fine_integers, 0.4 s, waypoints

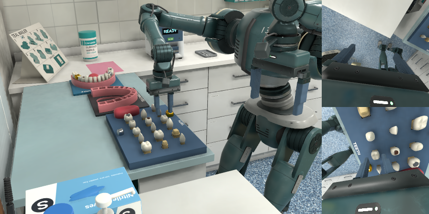R 417 -120 71, 0 0 -100, 98 -21 0, 36. L 391 329 251, 0 0 -100, 0 -100 0, 110. Base. Camera 953 765 530, -47 -79 -40, -85 52 -3
41745,-11967,7139,-24395,-19793,-26,3637,39112,32863,25091,31406,22,3,11000,0,0,0

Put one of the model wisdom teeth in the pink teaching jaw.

41808,-11970,4803,-24394,-19785,-54,3637,39110,32855,25097,31406,21,3,11000,1,1,0
